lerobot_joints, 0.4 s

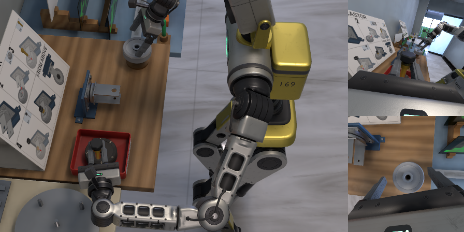R joints 115 63 -123 138 -119 62 71, 395 -200 110, 48 11 -87, 21 -98 0, 110. L joints 28 55 -19 77 146 -80 96, 475 274 184, 17 -98 0, -98 -17 0, 23. Torso joints 410. Base. Camera 273 1144 1576, -1 -58 -82, -100 -3 3
{"right_j1.pos": 114.7, "right_j2.pos": 63.5, "right_j3.pos": -122.7, "right_j4.pos": 138.5, "right_j5.pos": -119.4, "right_j6.pos": 62.1, "right_j7.pos": 70.6, "right_grip.pos": 100, "left_j1.pos": 28.3, "left_j2.pos": 54.7, "left_j3.pos": -18.5, "left_j4.pos": 77.0, "left_j5.pos": 145.6, "left_j6.pos": -80.2, "left_j7.pos": 95.9, "left_grip.pos": 21, "t1.pos": 410.2, "forward.pos": 0.0, "left.pos": 0.0, "turn_left.pos": 0.0}

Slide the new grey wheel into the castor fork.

{"right_j1.pos": 106.7, "right_j2.pos": 62.5, "right_j3.pos": -124.8, "right_j4.pos": 136.9, "right_j5.pos": -129.8, "right_j6.pos": 59.3, "right_j7.pos": 74.6, "right_grip.pos": 100, "left_j1.pos": 28.3, "left_j2.pos": 54.7, "left_j3.pos": -18.5, "left_j4.pos": 77.1, "left_j5.pos": 145.7, "left_j6.pos": -80.2, "left_j7.pos": 95.8, "left_grip.pos": 12, "t1.pos": 410.2, "forward.pos": -0.1, "left.pos": 0.0, "turn_left.pos": 0.0}
